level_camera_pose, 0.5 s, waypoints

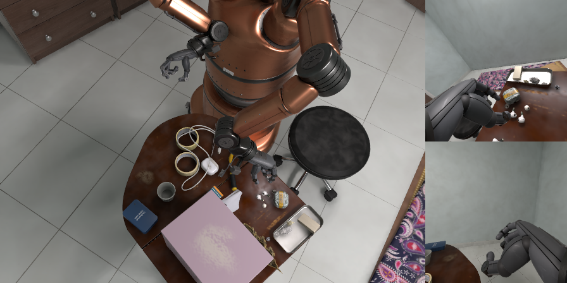R -89 928 690, -19 57 -80, -94 -35 -2, 18, tips 13 18 90, 14 61 91, 5 36 62, -9 34 55. L 196 1018 391, 9 92 -39, -100 6 -8, 17, tips 13 -19 105, 13 -59 105, 5 -37 62, -9 -34 55. Camera 1111, 3 89 46, 100 -4 0
R478732423481557420406465498018t500500500i500500500m500500500r500500500 L549755348509592461400506492017t500500500i500500500m500500500r500500500

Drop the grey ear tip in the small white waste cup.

Rt500499500i500501500 L550753339500593464404510527012t500496499i500504499m500500499
